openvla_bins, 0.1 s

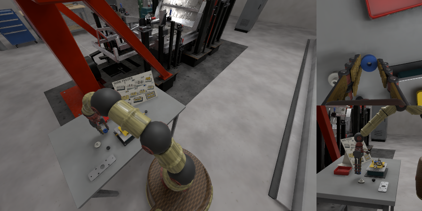R -466 211 940, 0 64 77, 80 -46 38, 37. Base. Camera 923, 1 -63 -77

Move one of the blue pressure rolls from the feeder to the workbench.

128 132 132 128 128 128 57 128 128 128
